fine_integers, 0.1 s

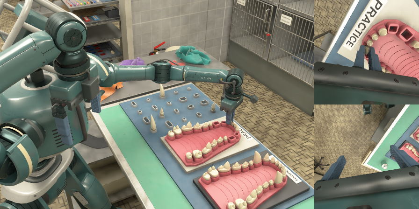R 299 -186 477, 0 0 -100, 0 100 0, 110. L 549 480 69, 0 1 -100, -32 -95 -1, 11. Base. Camera 654 -656 910, -29 77 -57, 94 35 -1
29934,-18576,47738,0,31416,-2,11000,54871,48045,6911,-30929,5018,-1,1118,0,0,0

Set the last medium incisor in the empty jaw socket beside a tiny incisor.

29930,-18577,47742,0,31415,-2,11000,54870,48045,6711,-30922,5025,-20,0,-13,-5,0
